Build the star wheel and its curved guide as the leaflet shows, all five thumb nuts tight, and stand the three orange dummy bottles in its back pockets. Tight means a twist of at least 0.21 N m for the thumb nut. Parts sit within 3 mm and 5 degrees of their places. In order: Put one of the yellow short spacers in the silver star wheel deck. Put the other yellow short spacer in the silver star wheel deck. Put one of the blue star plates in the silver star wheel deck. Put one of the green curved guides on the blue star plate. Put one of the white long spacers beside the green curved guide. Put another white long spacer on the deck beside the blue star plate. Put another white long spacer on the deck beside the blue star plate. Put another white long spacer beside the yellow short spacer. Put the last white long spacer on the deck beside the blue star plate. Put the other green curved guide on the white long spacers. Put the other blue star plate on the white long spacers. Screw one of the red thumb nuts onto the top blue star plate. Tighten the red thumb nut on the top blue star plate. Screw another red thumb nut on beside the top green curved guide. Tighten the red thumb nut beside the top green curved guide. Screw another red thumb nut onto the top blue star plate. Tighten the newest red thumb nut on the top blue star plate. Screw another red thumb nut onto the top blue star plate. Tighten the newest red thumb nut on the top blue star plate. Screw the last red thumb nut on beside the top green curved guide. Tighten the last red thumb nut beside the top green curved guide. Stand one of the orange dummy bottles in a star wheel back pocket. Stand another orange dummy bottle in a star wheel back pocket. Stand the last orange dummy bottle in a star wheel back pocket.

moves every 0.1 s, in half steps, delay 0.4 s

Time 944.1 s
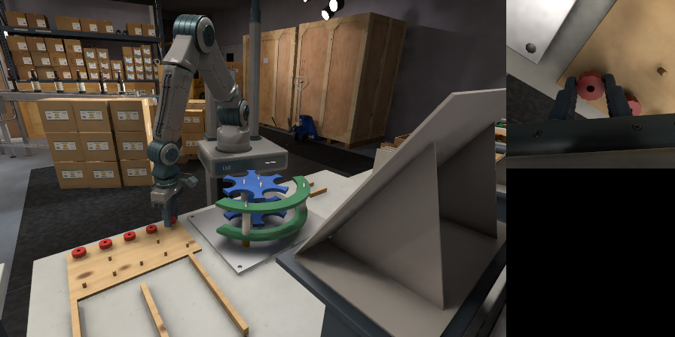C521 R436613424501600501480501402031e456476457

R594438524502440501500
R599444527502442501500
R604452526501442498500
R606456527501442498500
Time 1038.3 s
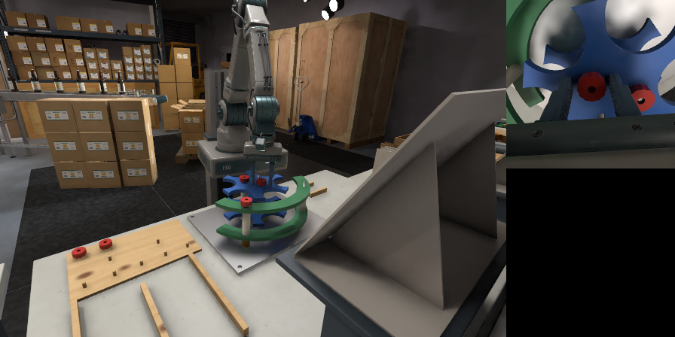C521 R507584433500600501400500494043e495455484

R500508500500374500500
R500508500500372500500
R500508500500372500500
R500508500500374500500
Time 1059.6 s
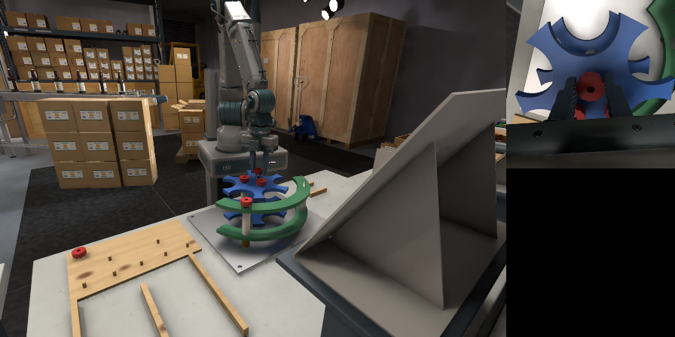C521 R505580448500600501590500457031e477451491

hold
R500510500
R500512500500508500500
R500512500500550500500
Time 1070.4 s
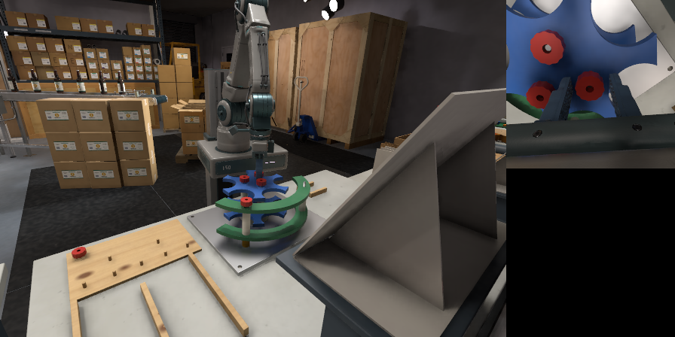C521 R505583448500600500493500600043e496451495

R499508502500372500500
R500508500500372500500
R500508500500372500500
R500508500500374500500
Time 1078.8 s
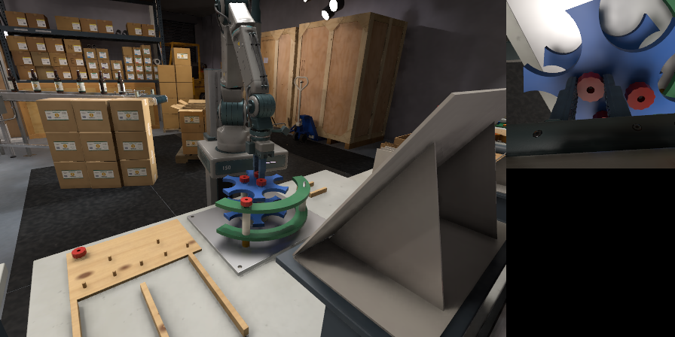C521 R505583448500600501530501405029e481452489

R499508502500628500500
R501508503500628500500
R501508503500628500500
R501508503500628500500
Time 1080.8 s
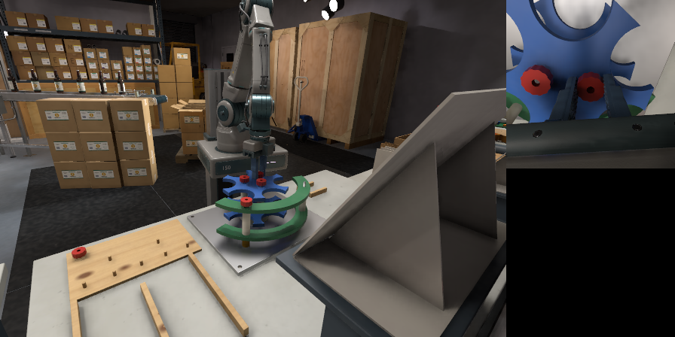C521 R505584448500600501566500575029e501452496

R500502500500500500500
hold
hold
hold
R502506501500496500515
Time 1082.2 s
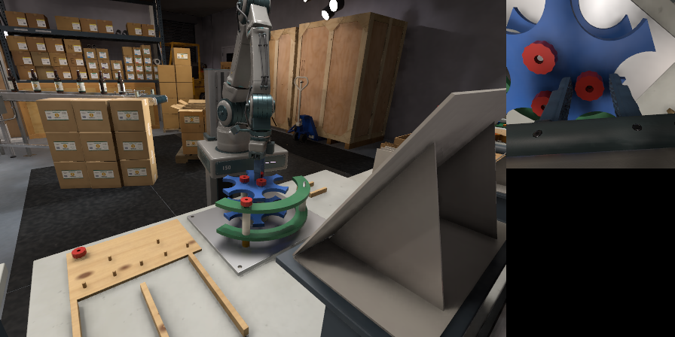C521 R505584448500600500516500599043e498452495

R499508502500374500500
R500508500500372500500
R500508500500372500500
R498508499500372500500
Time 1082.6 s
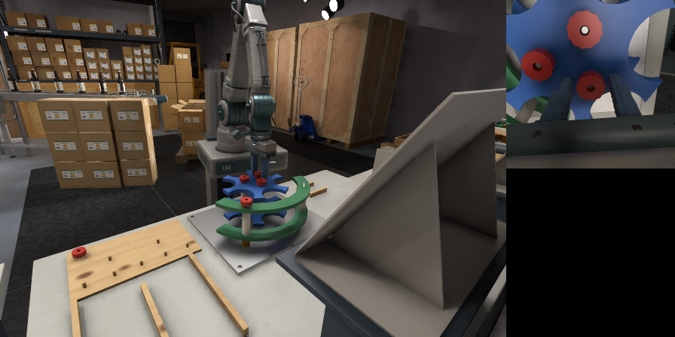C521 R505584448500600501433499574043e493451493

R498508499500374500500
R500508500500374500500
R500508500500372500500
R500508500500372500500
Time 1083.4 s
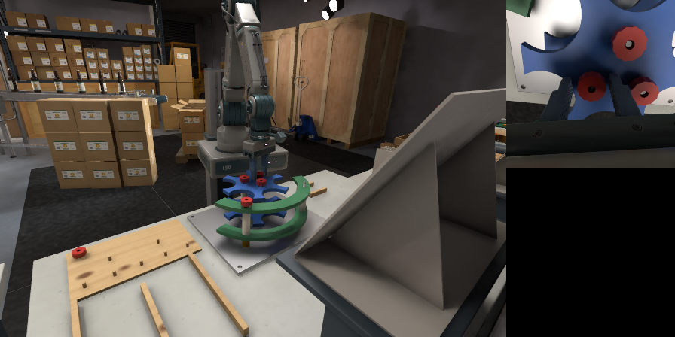C521 R505584448500600501441501419043e486451491

R498508499500374500500
R498508499500374500500
R500508500500372500500
R500508500500380500460
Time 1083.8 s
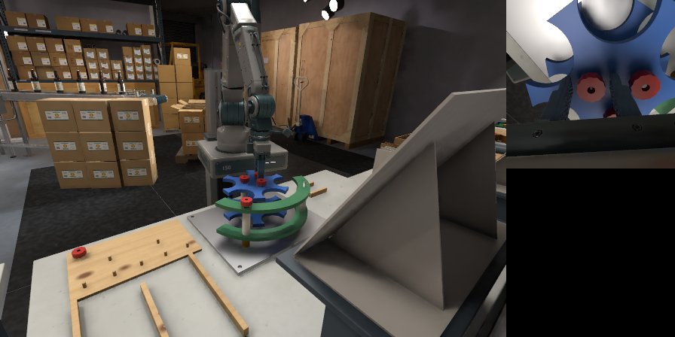C521 R505584448500600501526501404043e482452489

R500508500500420500460
R500508500500466500469
R500508500500492500500
hold
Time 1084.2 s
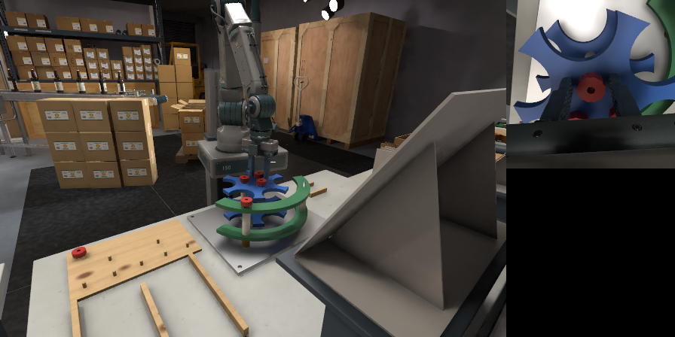C521 R505584448500600501592500460043e477452487

hold
hold
hold
R500508500500550500500
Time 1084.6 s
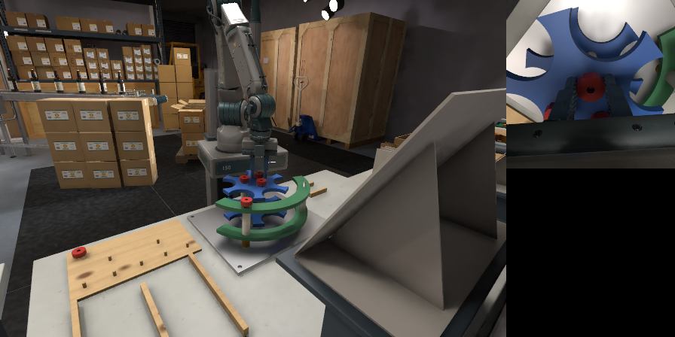C521 R505584448500600501600500495031e475453487

R500508500500600500500
R500508500500626500500
R500508500500628500500
R500508500500628500500
R500508500500628500500
R500508500500628500500
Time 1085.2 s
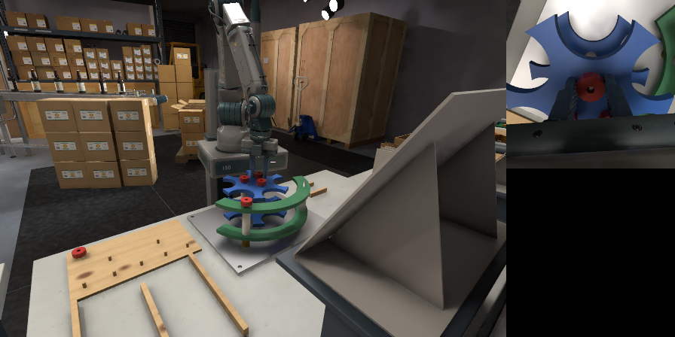C521 R505584448500600501593500463031e477452487

R500508500500628500500
R499508502500628500500
R499508502500628500500
R499508502500628500500
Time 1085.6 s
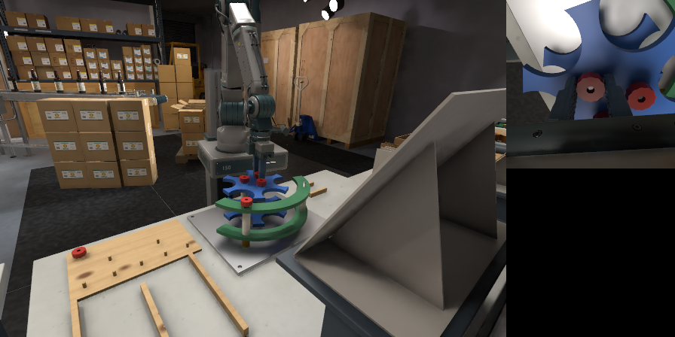C521 R505584448500600501530501405031e482452489

R501508503500628500500
R501508503500628500500
R501508503500624500500
R501508503500604500500
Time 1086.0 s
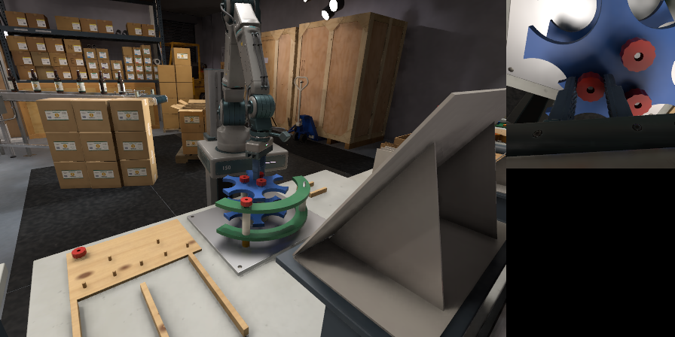C521 R505584448500600501444501417031e486451490

R501508503500580500500
R501508503500566500500
R501508503500564500500
R501508503500564500500
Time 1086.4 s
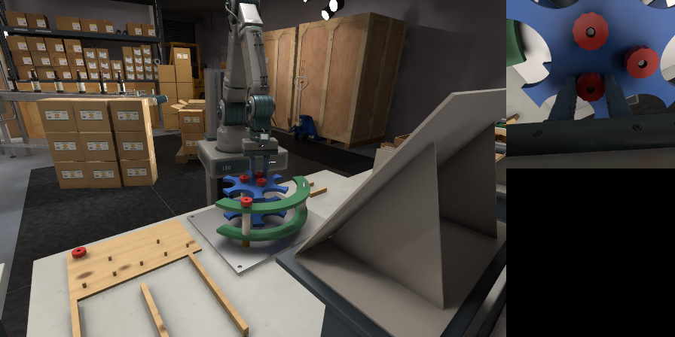C521 R505584448500600501400500491031e490451492

R501508503500562500500
R501508503500562500500
R501508503500562500500
R501508503500564500500
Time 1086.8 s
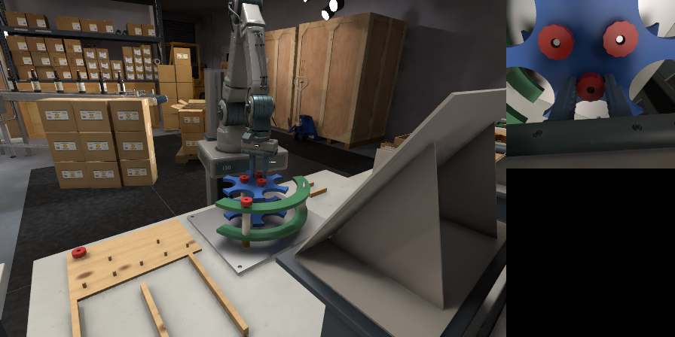C521 R505584448500600501409500542031e492451493

R501508503500564500500
R501508503500564500500
R501508503500562500500
R501508503500564500500
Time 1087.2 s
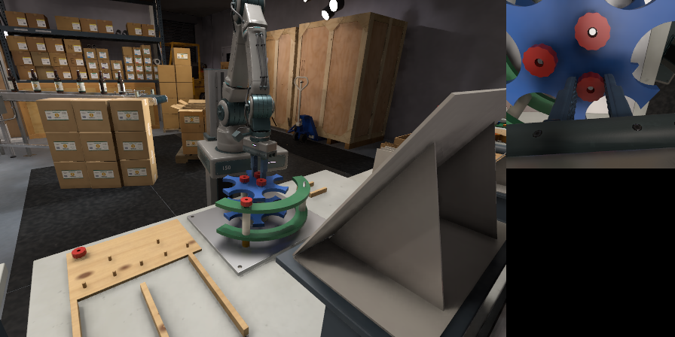C521 R505584448500600501436499577031e494451493

R501508503500562500500
R500502500500494500500
hold
hold
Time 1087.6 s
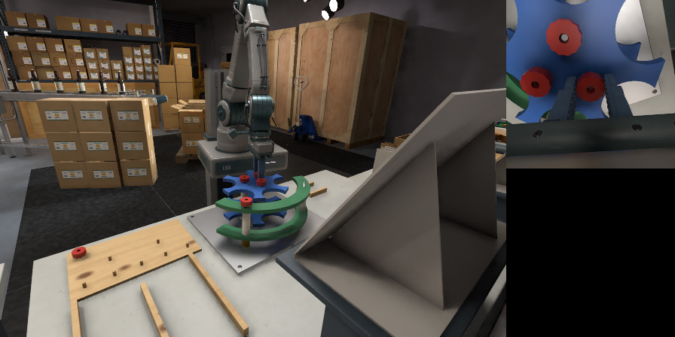C521 R505584448500600501476499597031e496452494

hold
hold
R497502501500524500500
R497502501500546500500
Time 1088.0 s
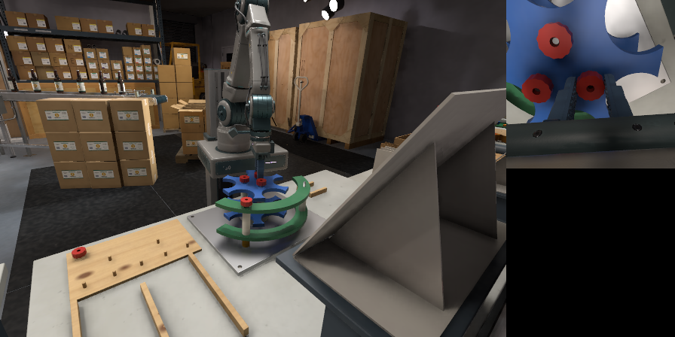C521 R505584448500600501485499599031e497452494

R497502501500540500500
R497504501500518500500
hold
hold
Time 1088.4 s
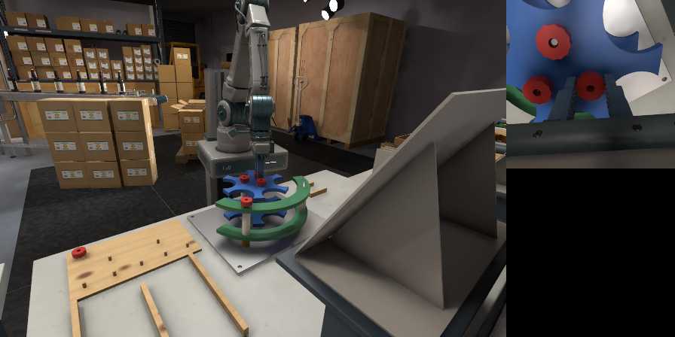C521 R505584448500600501495499600031e497452494

R499504502500526500500
R499504502500548500500
R500504500502540501500
R500506500502516501500
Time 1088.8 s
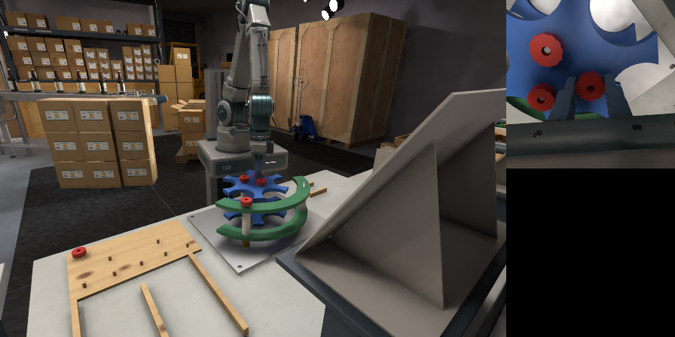C521 R505584448501600500508500600030e497452495

R500506500
R500506500500502500500
hold
hold
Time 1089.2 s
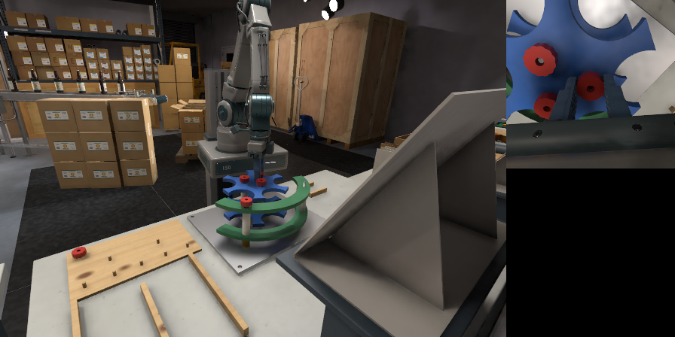C521 R505584448500600501530499595029e499452495

R500506500500516500500
R500506500500528500500
R500506500500524500500
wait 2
R500506500500502500515
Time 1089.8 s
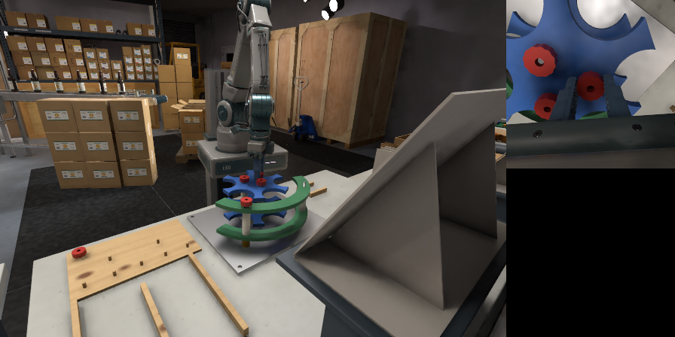C521 R505584448500600501533499594029e499452495

hold
R500506500500502500500
hold
hold
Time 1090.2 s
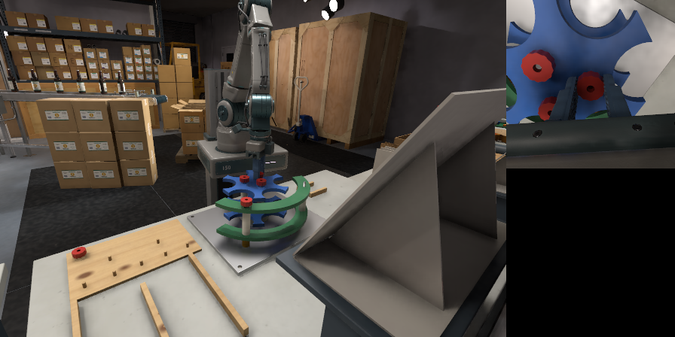C521 R505584448500600501542499591029e499452495

hold
R499484502
R496464500500500500508
R480458491500492500500
R458472480500484500500
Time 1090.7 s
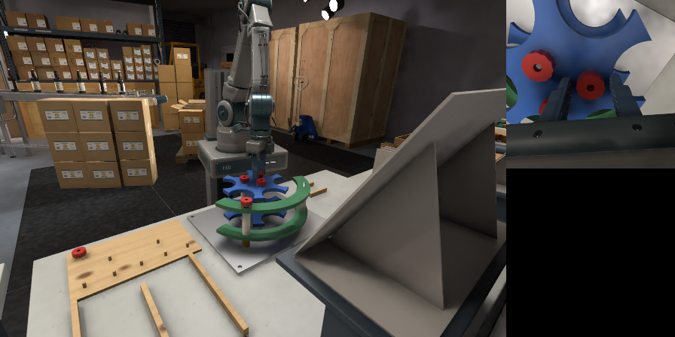C521 R505583448500600501543499590044e499452496

R429492462500474500500
R402506450500468500500
R383520442499462502500
R379526438499460502500
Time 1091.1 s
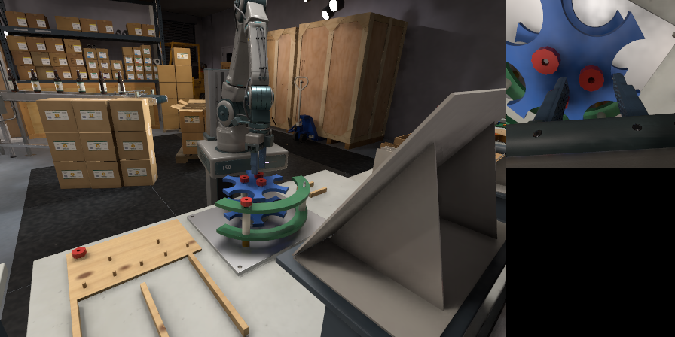C521 R503577447500600500541500591052e495449501

R379532438499460502500
R379532438499460502500
R379534438499460502500
R380532439500458500500
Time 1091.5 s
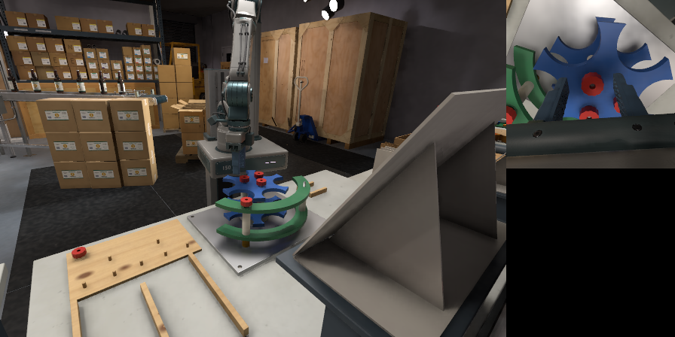C521 R486575438501600500521500598052e491450495

R380532439500458500500
R379532438499460502500
R379532438499460502500
R380532439499460502500
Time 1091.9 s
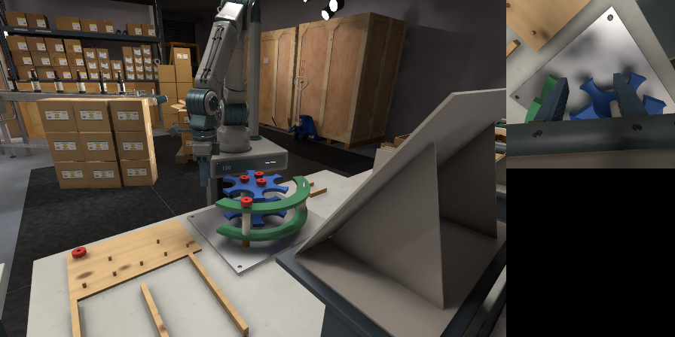C521 R461580426500600500493500600052e485456479

R380532439498460499500
R380534439498460499500
R379534438500460500500
R380538439499460502500
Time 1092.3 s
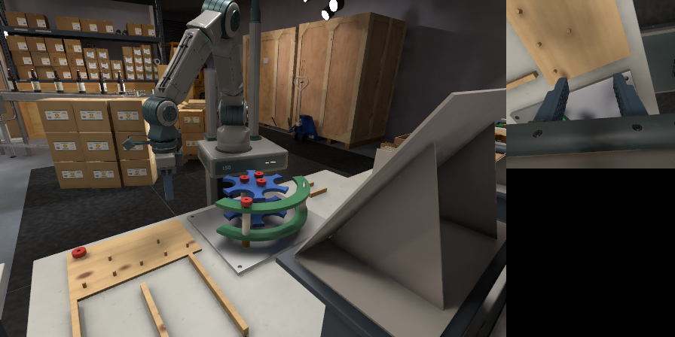C521 R437585413500600501465500594052e472465465

R384546440499460502500
R391558445499460502500
R411572454500464500500
R434578466498468499500
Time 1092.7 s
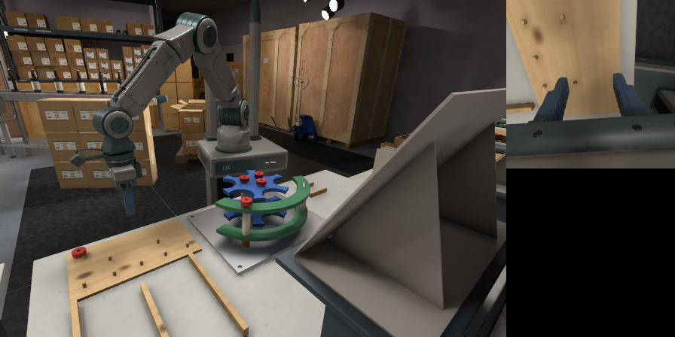C521 R412591401501600501440500580052e455478455

R465568481497478501500
R487550490499486502500
R500528496
hold
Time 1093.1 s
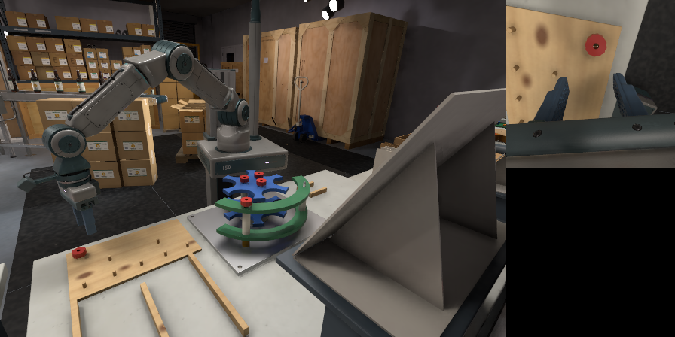C521 R391601390501600501421500561052e438497448

R500508500
hold
hold
hold
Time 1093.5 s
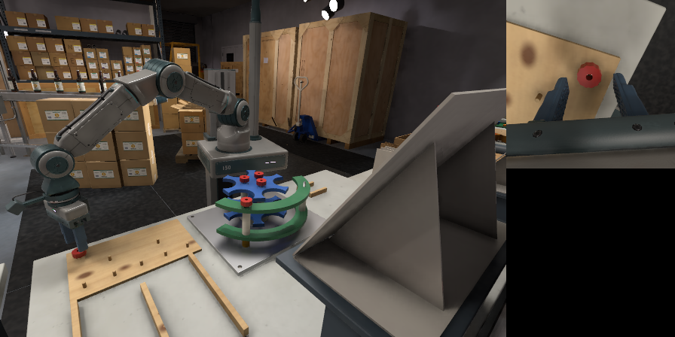C521 R386610388501600501414501552052e433507446

R503520499498500499500
R503534499
R503544499
R501542498500498500500
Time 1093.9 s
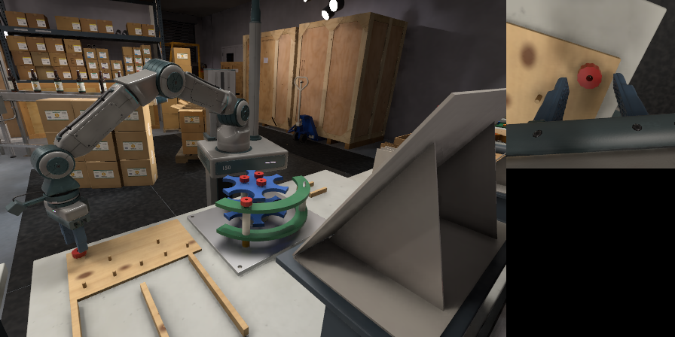C521 R386610388501600501414500552052e434507446

R502528501
hold
hold
R500508500
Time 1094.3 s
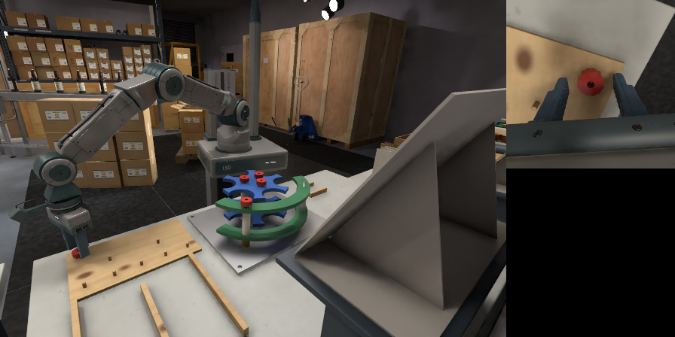C521 R386615387501600500414501552052e433509445

R500508500500500500460
R500508500500500500460
R500508500500500500460
R500508500500500500490
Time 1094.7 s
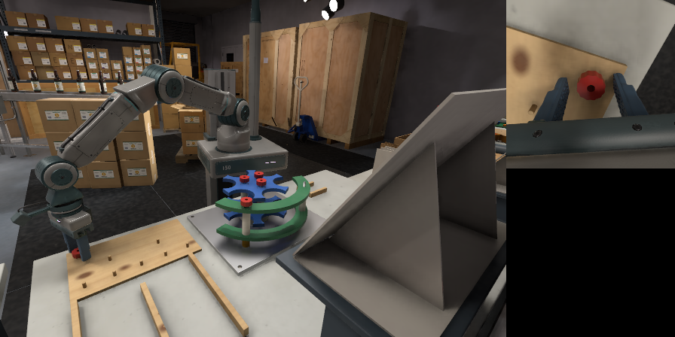C521 R386617388501600500414501551052e433511445

R500508500500500500490
R500508500500500500490
hold
hold
hold
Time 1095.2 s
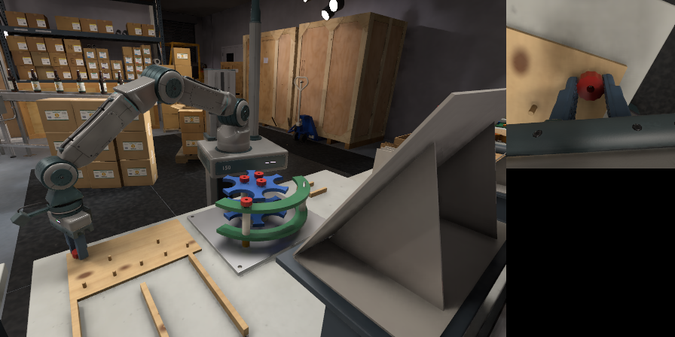C521 R386617387501600500414501551029e432511445

hold
R500500500
R500492500
R500476500
R504462502500496500500
R519440506500476500500
R540426513500452500500
R573428522500434500500
R598440530502428501500
